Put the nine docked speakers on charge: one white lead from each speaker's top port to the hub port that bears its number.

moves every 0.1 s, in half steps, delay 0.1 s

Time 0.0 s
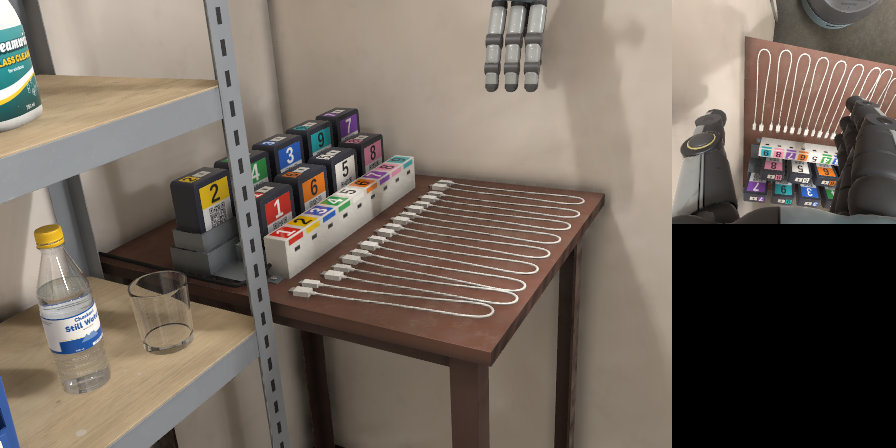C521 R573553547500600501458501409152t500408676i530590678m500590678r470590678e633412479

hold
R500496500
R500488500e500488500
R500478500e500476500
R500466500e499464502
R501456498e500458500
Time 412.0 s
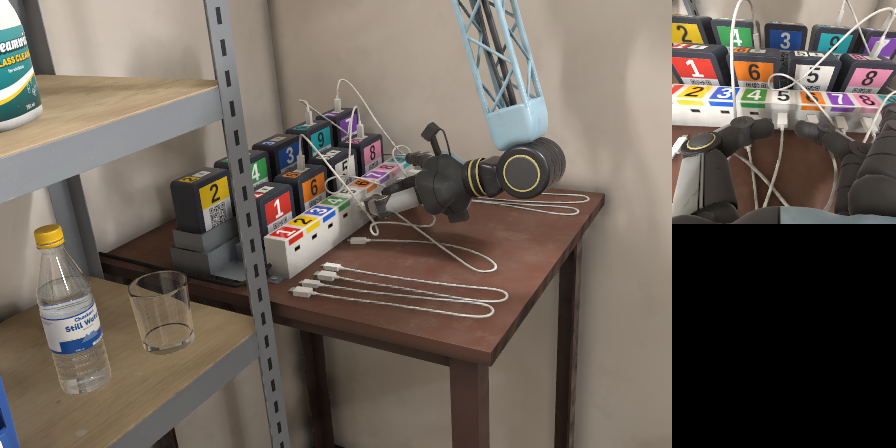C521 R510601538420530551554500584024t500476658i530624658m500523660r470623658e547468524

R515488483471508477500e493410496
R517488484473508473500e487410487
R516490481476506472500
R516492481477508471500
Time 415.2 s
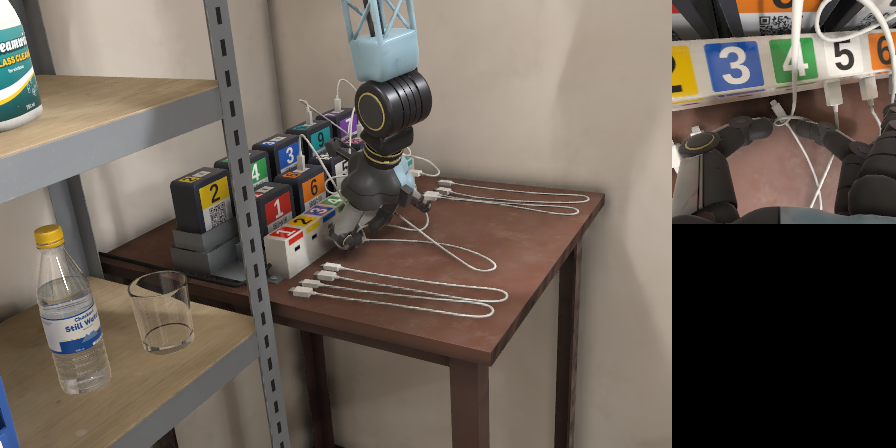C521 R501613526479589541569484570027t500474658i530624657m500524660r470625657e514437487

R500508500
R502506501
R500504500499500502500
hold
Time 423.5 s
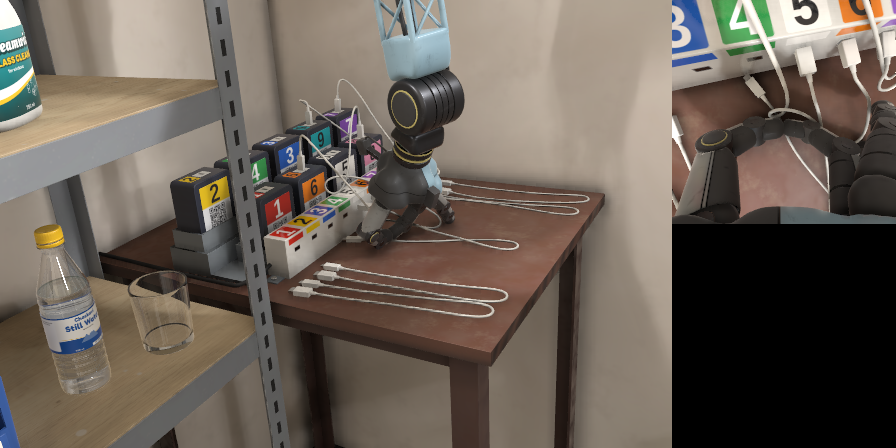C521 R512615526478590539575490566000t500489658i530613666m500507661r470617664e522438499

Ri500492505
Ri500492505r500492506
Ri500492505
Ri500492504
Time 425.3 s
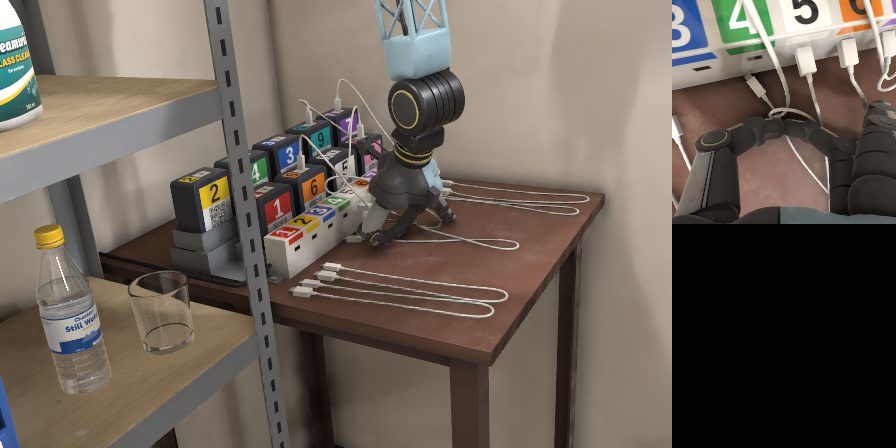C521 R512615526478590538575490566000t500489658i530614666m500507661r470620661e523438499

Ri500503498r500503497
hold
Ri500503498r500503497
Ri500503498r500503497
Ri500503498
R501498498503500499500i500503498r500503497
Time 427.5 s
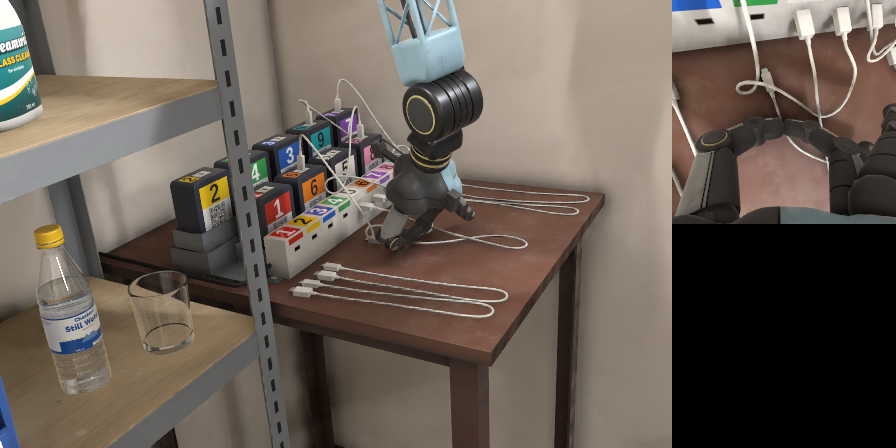C521 R519614519482588543574483565000t500489658i530624657m500507661r470617664e517438491

R501500498r500503497
R508500493498496499500
R514502485497494501500r500503497
R521502481496492503500r500503497e512508517
R520504479496490503500r500503498
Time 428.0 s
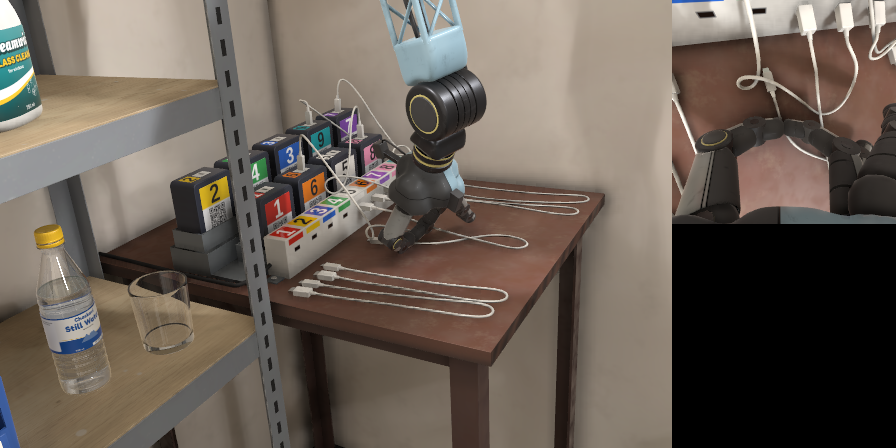C521 R521614517481589542572484567000t500489658i530624657m500507661r470614666e518439493

R513506482498490504500
R509508487498494504500r500503498
Rr500503498
R503502499r500503498
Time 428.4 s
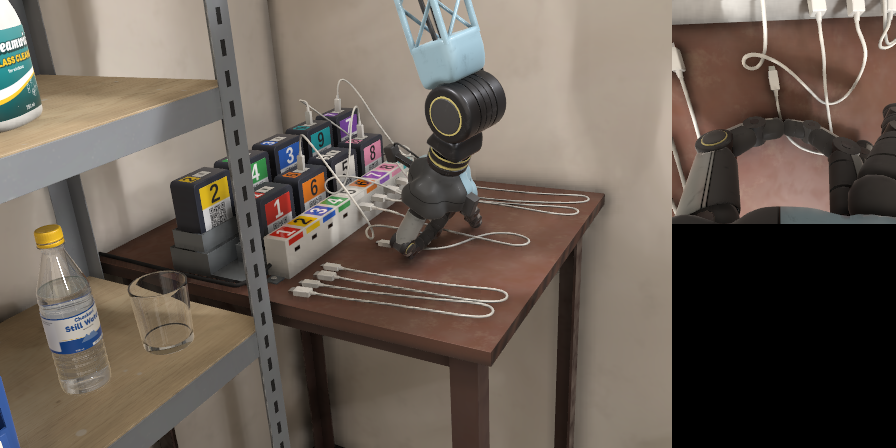C521 R524615514477589539569486571000t500489658i530624657m500507661r470616664e519441496

hold
Rr500503498
Rr500503497
Rr500503497
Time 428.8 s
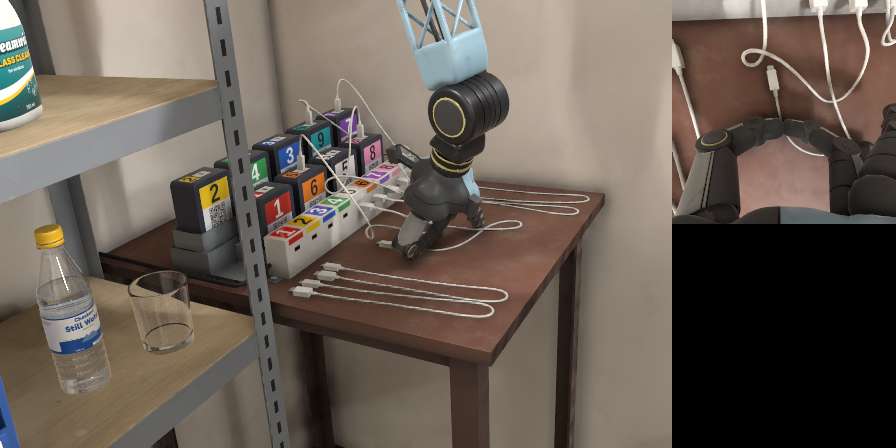C521 R524615514477589539569486571000t500489658i530624657m500507661r470619662e520441496

hold
Rr500503497
Rt500505498m500488493r500505496
Rt500498500m500504499r500506494
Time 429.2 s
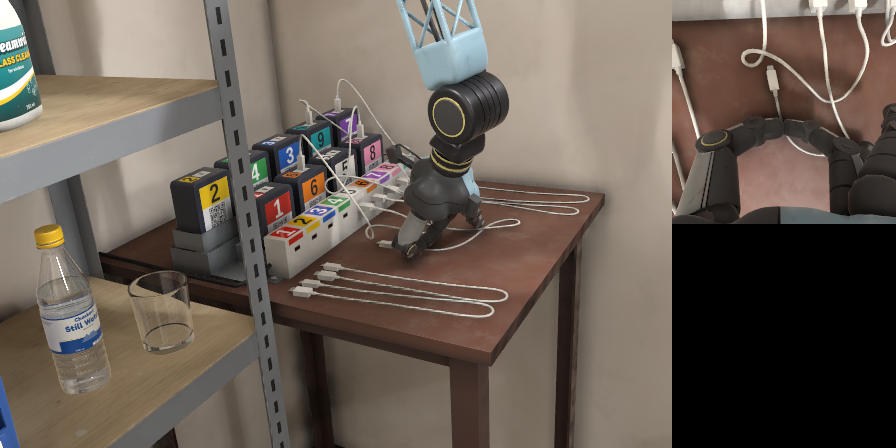C521 R524615514477589539569486571000t500489658i530624657m500507661r470617664e519441496

Rt500494499m500509498r500507493
Rt500489500m500514498
Rt500491500m500510499
Rm500505500r500505496
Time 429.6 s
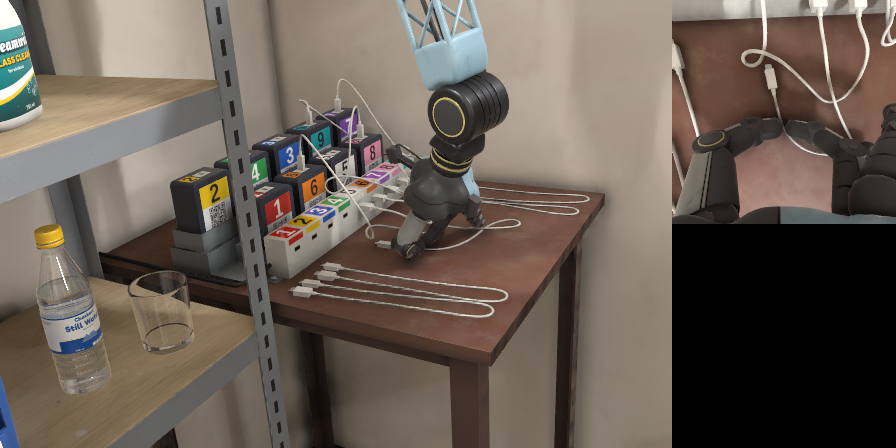C521 R524615514477589539569486571010t500483658i530624657m500516659r470619662e520441496

Rm500501501
Rt500498500
Rr500504496
Rt500498501
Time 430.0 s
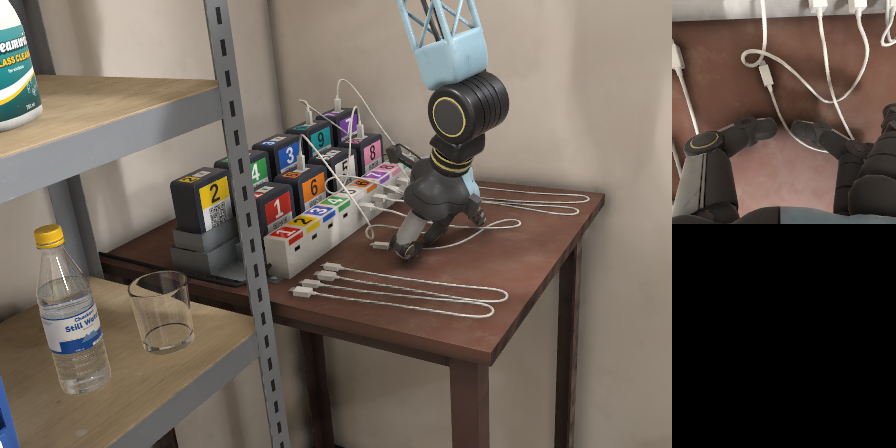C521 R524615514477589539569486571016t500480657i530624657m500519660r470622659e520441496

hold
R499496502500496500500r500504496
R497490501500490500500r500503497
R493484505500486500500t500500501
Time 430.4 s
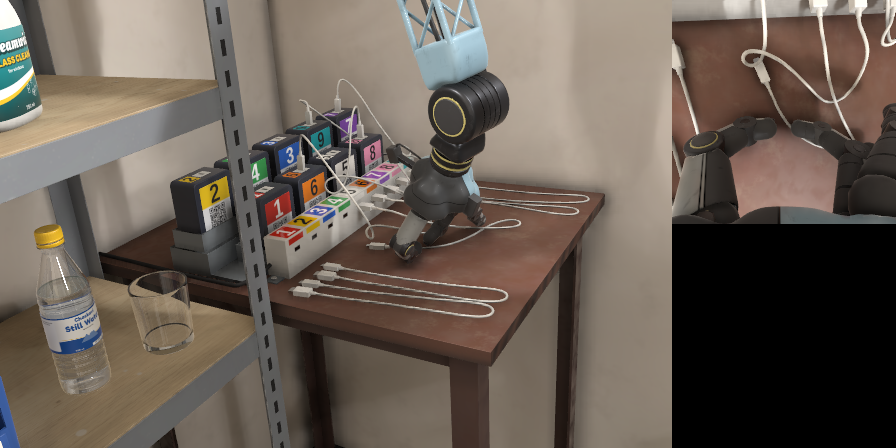C521 R524615514476589539568486572017t500479658i530624657m500519660r470621660e520440496

R485482508500482500500t500501500
R479484510500480500500
R479486510497482501500r500503497
R487490507497488501500
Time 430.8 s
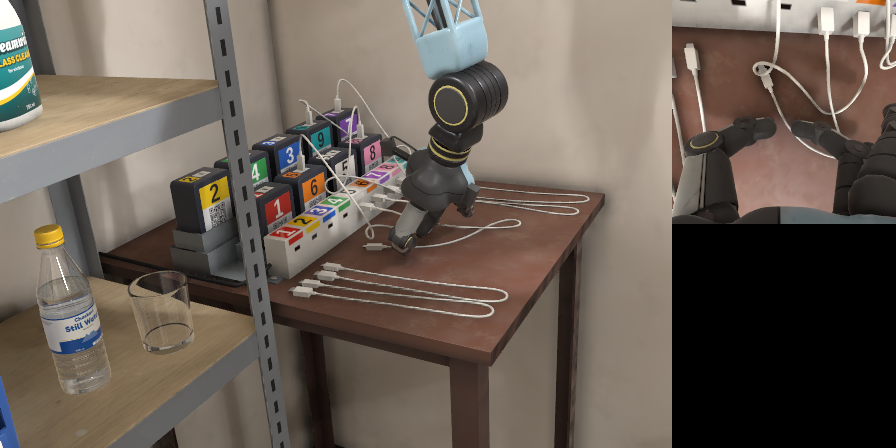C521 R521611515471589536557486581017t500479658i530624657m500519660r470620661e522436498

hold
R498500499r500503497
hold
Rr500503497
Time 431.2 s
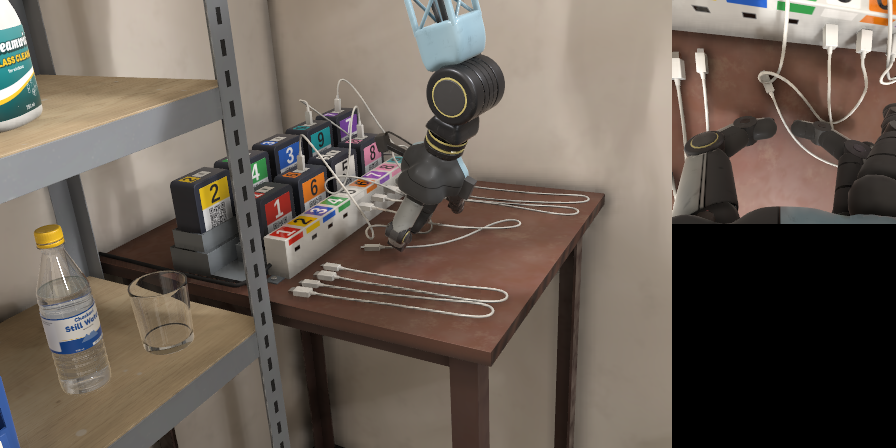C521 R519610516470589534555487583017t500479658i530624657m500519660r470619662e523435499

Rr500503497
Rr500503497
Rr500503497
Rr500504496
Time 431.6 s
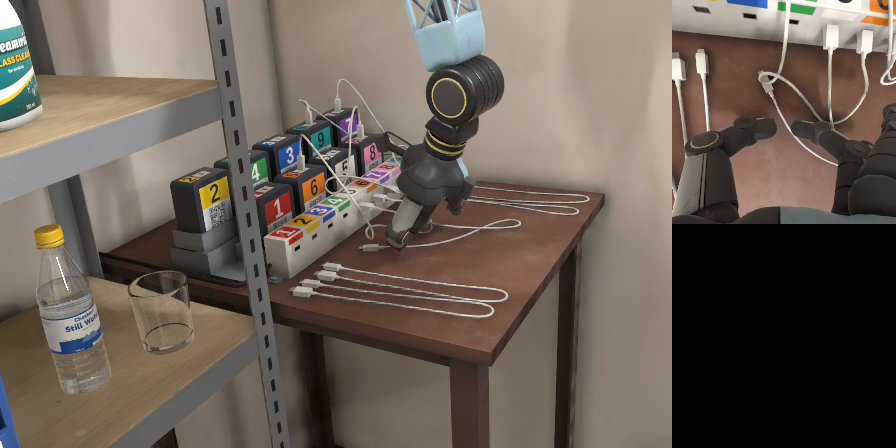C521 R519610516470589534555487583017t500479658i530624657m500519660r470617664e523435499

hold
Rr500506495
hold
hold
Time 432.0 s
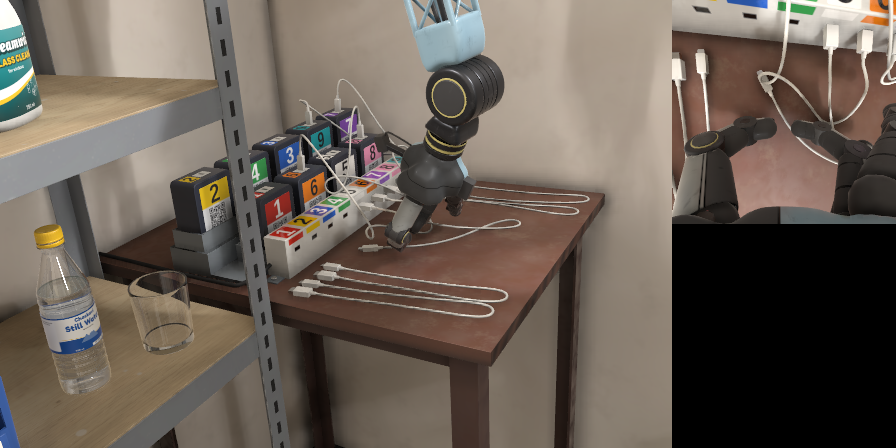C521 R519610516470589534555487583017t500479658i530624657m500519660r470616664e523435499

R488506501504502497500t500498500m500502500r500505496
R477512502506504496500t500496500m500504500r500505496
R466514501506502496500r500505496
R464510505r500505496
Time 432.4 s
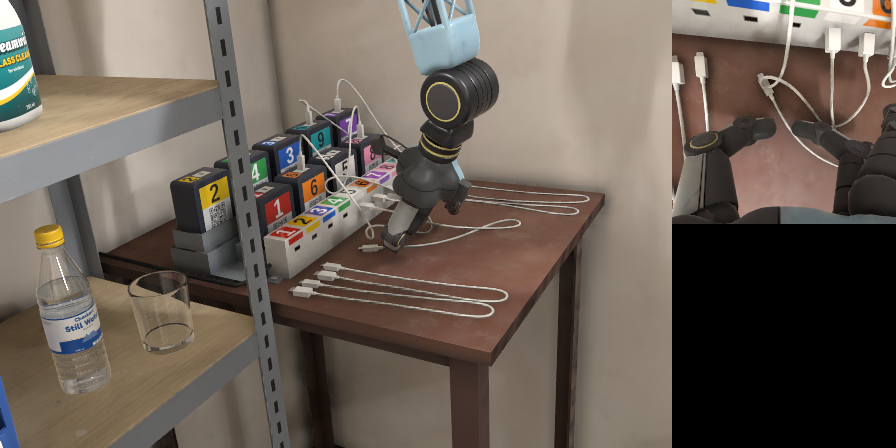C521 R516612516472589536556485582021t500477658i530624657m500521660r470621660e519437494

R462504508
R465502507500502500500
R469502505
R478502505499500502500r500502498
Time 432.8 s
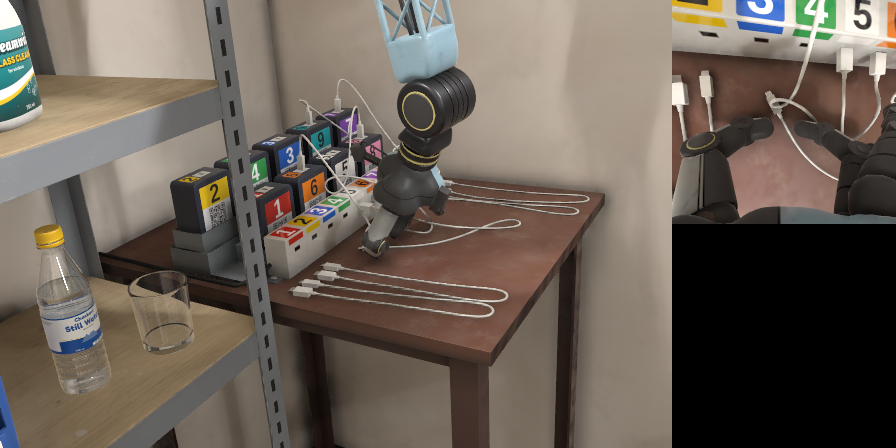C521 R510613517472589537556484581024t500475658i530624657m500523660r470623658e517437491

R487504503496500503500
R495508502496500503500
R497510501496500503500e504510509
R498508499r500503497e504508509
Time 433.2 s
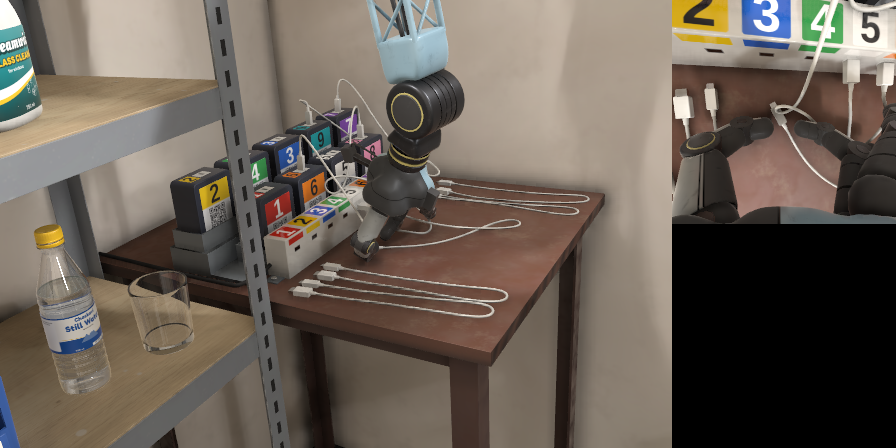C521 R507614518471589536556486581025t500475658i530624657m500523660r470623659e518438493

R498504499e504504506
Re504504506
hold
Rt500499501
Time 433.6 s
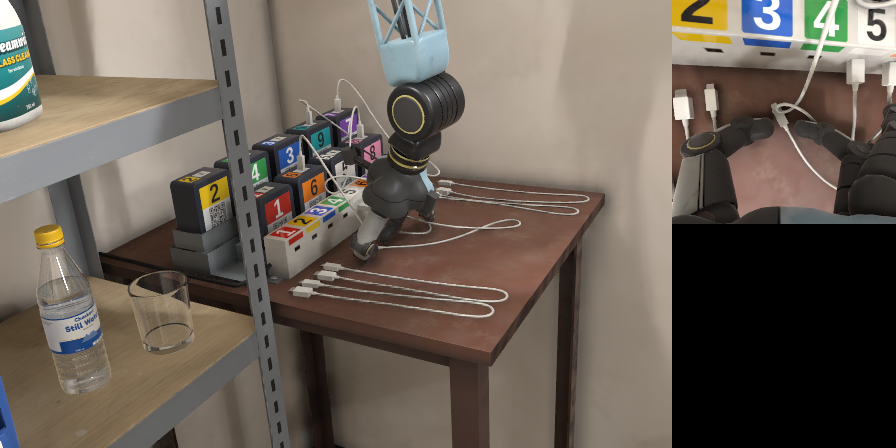C521 R506615518471589535556487582024t500476657i530624657m500523660r470623659e518438494

hold
Rt500498501
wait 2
Rt500502501m500496500r500502498
R497502501t500504501m500495500
Rm500495500
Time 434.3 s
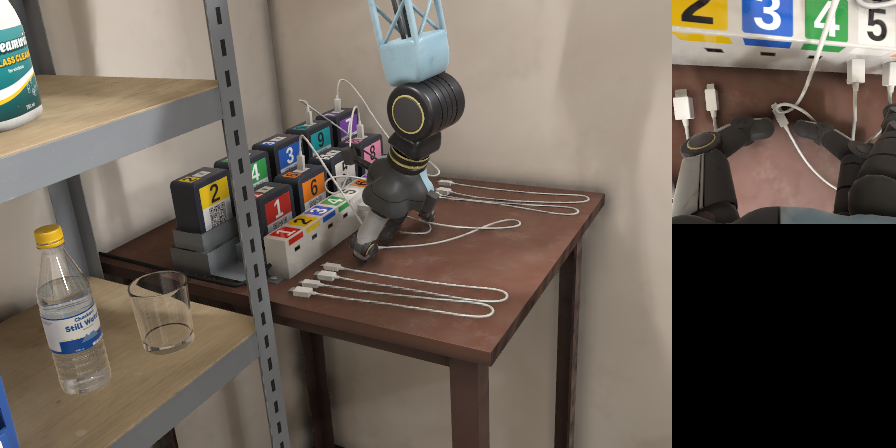C521 R506615517471589535556487582022t500476657i530624657m500521660r470622659e518438494

R499502502500500500500t500504501m500495500
Rm500495500
Rt500503500m500495500
Rt500503500m500495500
